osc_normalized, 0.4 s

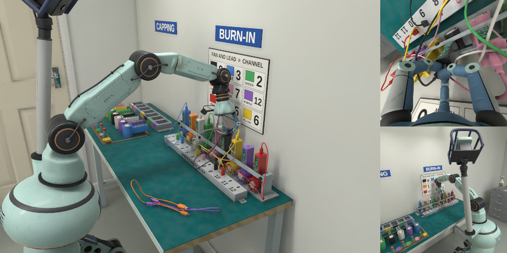R 609 -83 162, -1 -31 -95, 86 48 -16, 2, tips 0 -12 133, -3 -2 120, -8 8 133. Base. Camera -135 -1077 683, 45 81 -37, 87 -49 -1

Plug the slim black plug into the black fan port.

[0.000, 0.000, 0.000, 0.000, 0.000, 0.000, 1.00, 0.000, -0.012, 0.015, 0.015, 0.009, 0.009, -0.009, 0.008, 0.022, 0.000, 0.000, 0.000]
